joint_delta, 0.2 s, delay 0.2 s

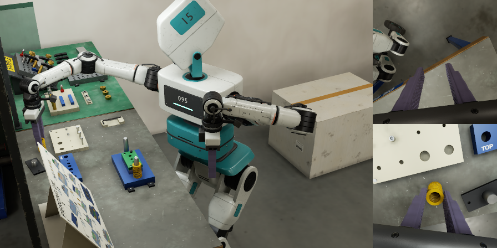R joints 115 61 -117 68 -78 90 -124, 505 -501 903, 0 0 -100, 78 63 0, 33. L joints 137 65 -109 117 118 -103 0, 350 298 1018, 0 0 -100, 78 62 0, 44. Torso joints 272. Base. Camera 1433 1108 1994, -66 -56 -51, -64 77 -2

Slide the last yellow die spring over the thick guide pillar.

R572502484559515543552490 L501501501499500498498500 T499 B500500500
